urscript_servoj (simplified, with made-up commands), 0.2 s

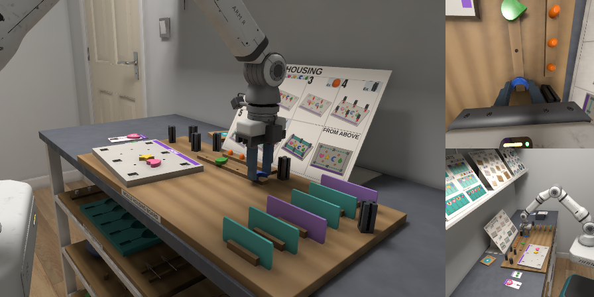R joints -10 39 96 0 45 85, 620 101 42, 0 0 -100, 96 27 0, 36. Torso joints 449. Camera 241 -497 305, 41 86 -29, 90 -43 2
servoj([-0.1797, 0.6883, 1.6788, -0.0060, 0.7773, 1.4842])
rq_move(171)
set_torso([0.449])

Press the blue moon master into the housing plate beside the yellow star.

servoj([-0.1798, 0.6856, 1.6780, -0.0058, 0.7811, 1.4842])
rq_move(255)
